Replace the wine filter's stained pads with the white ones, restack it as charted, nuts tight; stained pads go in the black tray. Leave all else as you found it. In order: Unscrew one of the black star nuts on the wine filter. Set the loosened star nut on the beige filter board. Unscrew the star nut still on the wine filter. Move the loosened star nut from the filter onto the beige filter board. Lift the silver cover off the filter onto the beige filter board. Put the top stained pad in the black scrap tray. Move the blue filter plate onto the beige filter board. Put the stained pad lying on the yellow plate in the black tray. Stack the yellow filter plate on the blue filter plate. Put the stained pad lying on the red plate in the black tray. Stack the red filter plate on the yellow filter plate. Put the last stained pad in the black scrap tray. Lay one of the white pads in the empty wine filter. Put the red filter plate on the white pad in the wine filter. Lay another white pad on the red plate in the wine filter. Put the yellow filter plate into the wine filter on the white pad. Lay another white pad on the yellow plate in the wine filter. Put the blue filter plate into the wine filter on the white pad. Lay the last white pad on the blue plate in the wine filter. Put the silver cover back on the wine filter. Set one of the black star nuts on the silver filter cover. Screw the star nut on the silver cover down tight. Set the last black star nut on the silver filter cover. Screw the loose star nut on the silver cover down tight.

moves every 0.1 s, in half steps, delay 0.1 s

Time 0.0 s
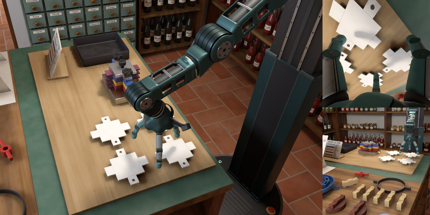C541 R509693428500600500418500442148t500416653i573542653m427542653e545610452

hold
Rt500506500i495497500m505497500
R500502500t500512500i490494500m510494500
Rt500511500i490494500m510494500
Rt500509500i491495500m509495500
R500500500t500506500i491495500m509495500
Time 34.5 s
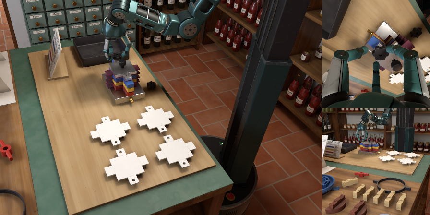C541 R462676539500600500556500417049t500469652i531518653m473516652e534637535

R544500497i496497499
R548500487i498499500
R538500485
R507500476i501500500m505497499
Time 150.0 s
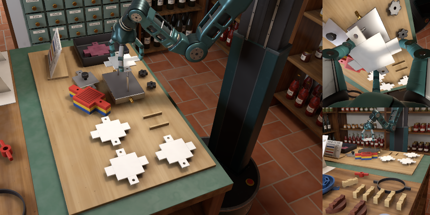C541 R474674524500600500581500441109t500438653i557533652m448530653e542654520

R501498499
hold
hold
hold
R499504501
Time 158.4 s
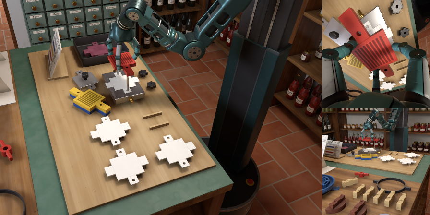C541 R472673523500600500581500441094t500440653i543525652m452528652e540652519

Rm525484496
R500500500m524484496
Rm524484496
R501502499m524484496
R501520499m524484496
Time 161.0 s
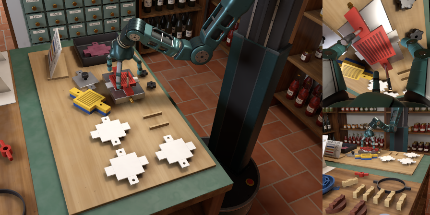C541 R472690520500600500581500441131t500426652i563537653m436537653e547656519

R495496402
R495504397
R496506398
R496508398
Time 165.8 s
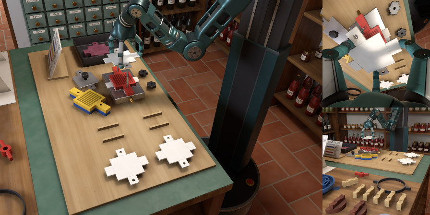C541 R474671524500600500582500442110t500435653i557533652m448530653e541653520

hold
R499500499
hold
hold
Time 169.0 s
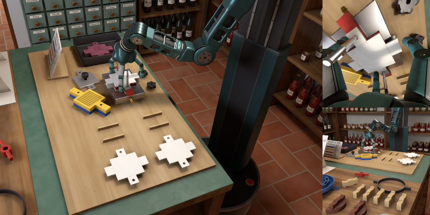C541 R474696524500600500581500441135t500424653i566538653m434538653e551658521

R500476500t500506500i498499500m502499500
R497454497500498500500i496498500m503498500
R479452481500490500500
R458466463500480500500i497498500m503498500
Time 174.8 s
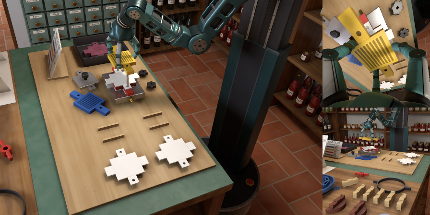C541 R472671523500600500582500442094t500439652i543525652m452528652e544645520

R501504499500502500500i482489496m523485496
R503510497i482489496m523485496
R501514496500502500500i482489496m523485496
R501514499i482489496m523485496
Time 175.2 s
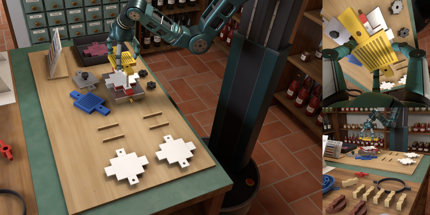C541 R472672523500600500581500442094t500439652i543525652m452528652e545645520

Ri482489496m523485496
R500502500i482489496m523485496
R500500500i482489496m522485496
Ri482489496m522485496
Ri482489496m522484496
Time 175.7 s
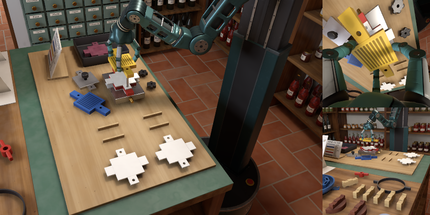C541 R472674523500600500581500441094t500439652i543525652m452528652e545645520

Ri482489496m522484496
R500512500i482489496m522484496
R500534500i482489496m522484496
R500554500i482489496m522484496
R500564500i482489496m522484496
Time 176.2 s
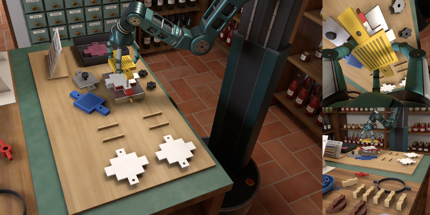C541 R472678523500600500581500441094t500439652i543525652m452528652e547646520

R500562500t500509500i491494499m511492499
R501548499t500501500i500500501m500500501
R500526500t500499500i501500500m499500500
R500510500t500499500i501501500m499501500
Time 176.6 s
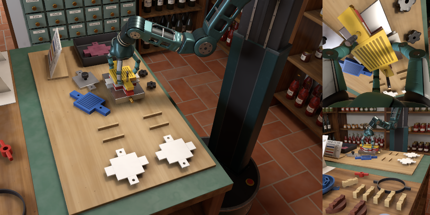C541 R472690523500600500581500441096t500438652i543525653m451528653e550648521

Rt500498500i501501500m499501500
Rt500497500i502501500m498501500
Rt500492500i511506500m493504500
Rt500491500i515509500m491505500
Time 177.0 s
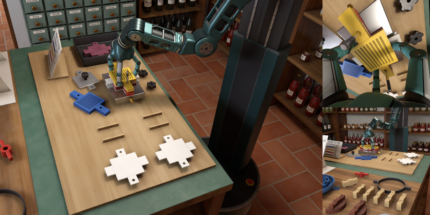C541 R472692523500600500581500441100t500436652i545526653m449529653e550648521

Rt500495500
Rt500501500i507504499
hold
hold
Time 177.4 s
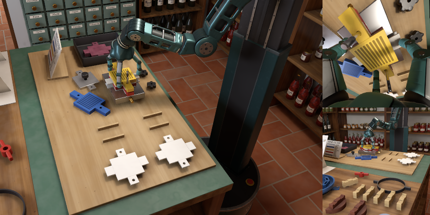C541 R472692523500600500581500441122t500429652i559534653m441534653e550648521

R500474500t500497500i503502500m497502500
R503444497t500494500i505503500m494503500
R512424483
R522420465
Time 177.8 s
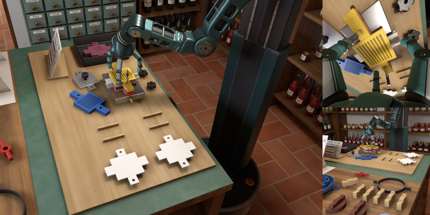C541 R472686523500600500581500441128t500427652i563536653m438536653e549647520

R535434441
R547454424
R554476415
R555490413
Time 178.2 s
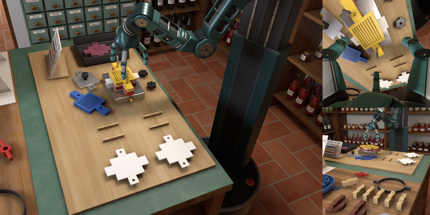C541 R479672511499600500581501441134t500424652i565537653m435537653e549647516

R555498413
R555506413
R554512415
R554516415
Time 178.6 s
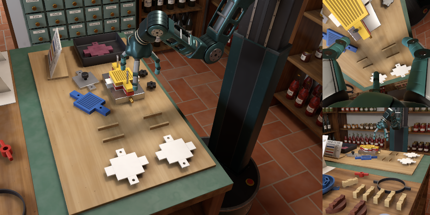C541 R491671492499600500581501441134t500424652i565537653m435537653e555648509

R552518413
R552522413
R554524415
R554526415
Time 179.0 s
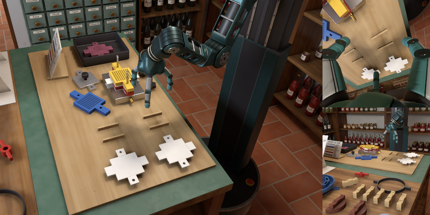C541 R503675474499600501581501441134t500424652i565537653m435537653e560648502

R552530416
R551534417
R551536420
R551538420
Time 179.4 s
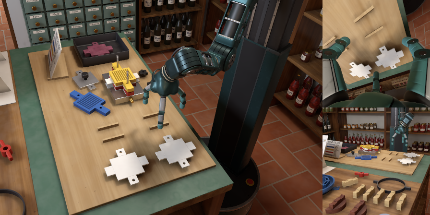C541 R514682455499600501581501441134t500424652i565537653m435538653e564647495

R549544422
R545546426
R535544447
R520538469
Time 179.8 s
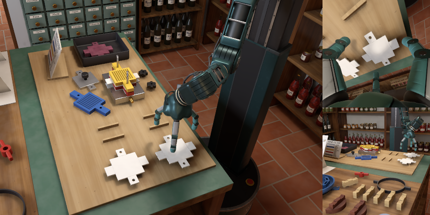C541 R525691438499600501581501441134t500424652i565537653m435538653e567644487

R509522486
hold
hold
R499500501501500499500
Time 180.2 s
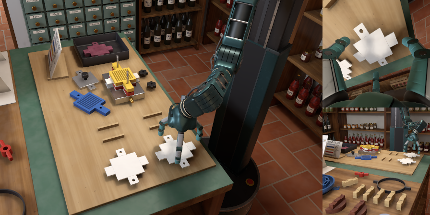C541 R528696434500600500581500441134t500424652i565537653m435538653e568643484

hold
R500500500
hold
hold
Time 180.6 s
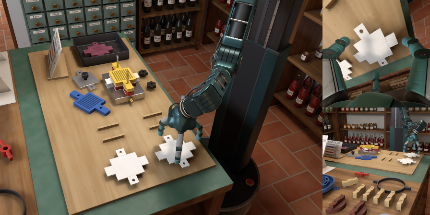C541 R528696434500600501581500441134t500424652i565537653m435538653e567643484

hold
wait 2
R503518503
R504534504
R504540504
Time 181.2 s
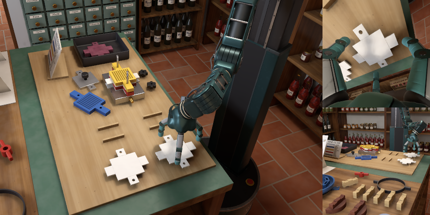C541 R528699435500600501581500441134t500424652i565537653m435538653e568643484

R501534501t500505500i498499500m501499500
R500522500t500511500i493496500m506496500
R500510500t500513500i490494500m509495500
Ri490494500m509495500
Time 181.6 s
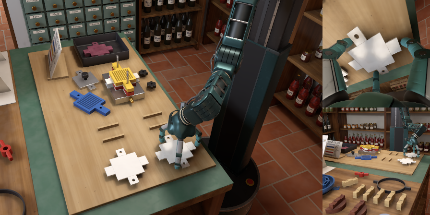C541 R528705435500600501581500441123t500432652i561535653m439535653e568643485

Rt500505500i490494500m509495500
Rt500491500i501500500m510495500
Rt500495501i496498501m502499501
Rt500501501i490494501m507496501
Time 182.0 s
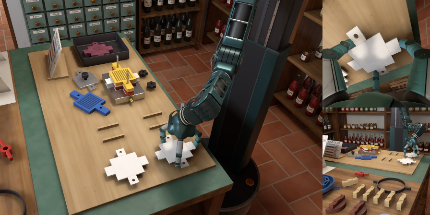C541 R528705435500600501581500441115t500432653i558534652m446531653e568643485

Rt500510501i484491501m510494501
Ri484491500m512493500
hold
hold
R499484501
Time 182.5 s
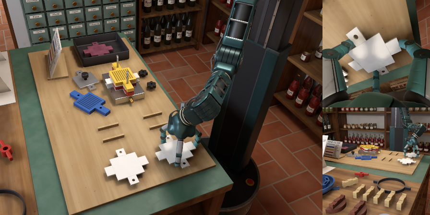C541 R528705435500600501581500441111t500435653i557533652m448530653e568643485

R497464506
R488446517
R478436535
R467436555
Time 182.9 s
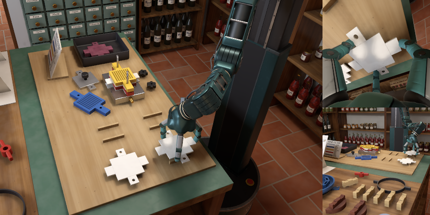C541 R527698436500600501581500441111t500436653i557533652m448530653e568644486

R458442569500498500500
R452450580
R449456583500500500500
R448462584
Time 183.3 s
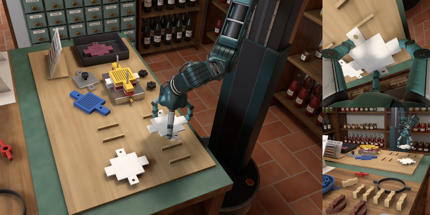C541 R519685451500600500582500442111t500436653i557533652m448530653e566647494

R448464584
R449468585
R448472587
R446476588
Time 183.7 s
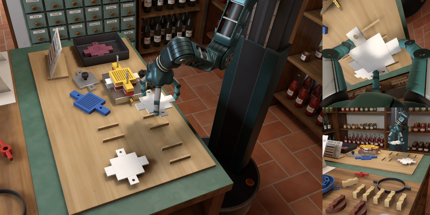C541 R508677469500600500581500442111t500436653i557533652m448530653e562649502

R446478588
R446480588
R446482588
R446484588
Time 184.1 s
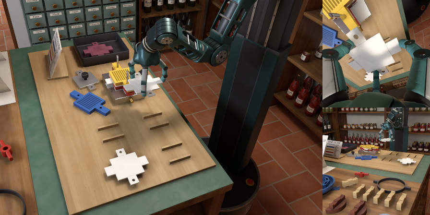C541 R496672488501600500581499442111t500436653i557533652m448530653e558649508

R445488590
R445492590
R446496588
R451502581
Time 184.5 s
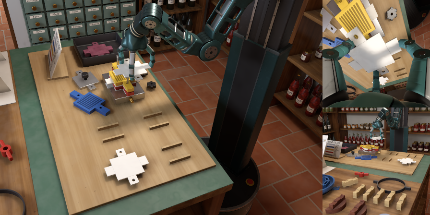C541 R484670508501600500581499442111t500436653i557533652m448530653e551648514

R456508570
R469518549
R484522527
R494514511
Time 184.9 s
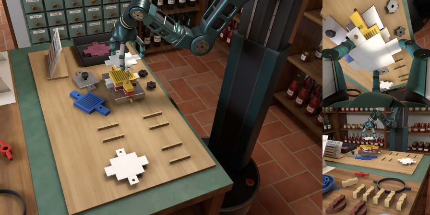C541 R475672523501600500581499442111t500436653i557533652m448530653e546646520

hold
hold
R500506497501502501500
R500512497501504501500
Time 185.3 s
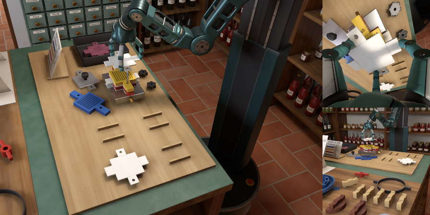C541 R474673524500600500581500442111t500436653i557533652m448530653e546646521

R501514499
R501514499
hold
hold
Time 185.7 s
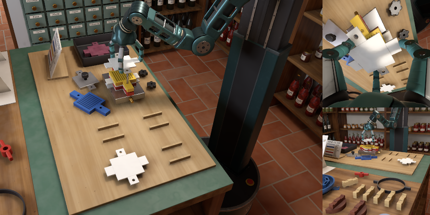C541 R474676524500600501580501440110t500436653i557533652m448530653e548647520

hold
R500518500
R500538500497500500500
R500550500
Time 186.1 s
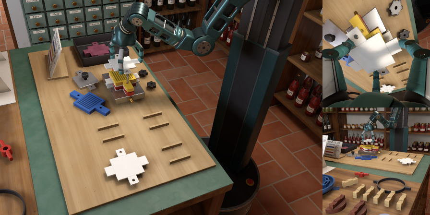C541 R474678524500600501580501440110t500436653i557533652m448530653e548647520

R500550500500500500500m509495500
R500544500t500501500i490494501m503498500
R499530499t500493500i501501502m489506501
R500516500t500488499i509505500m481511499
